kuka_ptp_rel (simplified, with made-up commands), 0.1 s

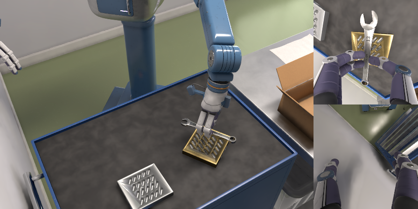R joints 136 0 53 0 -81 -90, 663 -225 158, 1 0 -100, 0 100 0, 126, tips 0 -75 146, 12 74 147, -12 74 147. L joints 126 28 45 -7 -64 -38, 696 478 69, 25 -6 -97, -93 24 -26, 7, tips 0 15 129, 12 -10 131, -12 -10 131. Torso joints 704. Camera 1349 522 839, -67 -20 -71, -27 96 -2

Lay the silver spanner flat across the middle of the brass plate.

R: PTP_REL {A1 -0.15, A2 -0.01, A3 -0.23, A4 0.00, A5 -0.11, A6 0.01}
L: PTP_REL {A1 -1.65, A2 0.04, A3 -0.58, A4 0.75, A5 0.94, A6 -0.53}
L: GRIP(0.0)
